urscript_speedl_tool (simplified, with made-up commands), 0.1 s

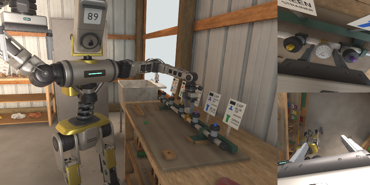R -339 32 578, 0 100 0, -73 0 -69, 110. L 325 371 1108, 0 100 0, 23 -1 -97, 61. Base. Camera 499, 1 23 97, 100 -2 0

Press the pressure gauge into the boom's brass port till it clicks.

right: speedl(in_tool([0.000, 0.000, 0.000, 0.00, 0.00, 0.00]), a=5)
right: rq_move(0)
left: speedl(in_tool([0.000, 0.000, 0.000, 0.00, 0.00, 0.00]), a=5)
left: rq_move(113)
set_base([0.000, 0.000, 0.00])
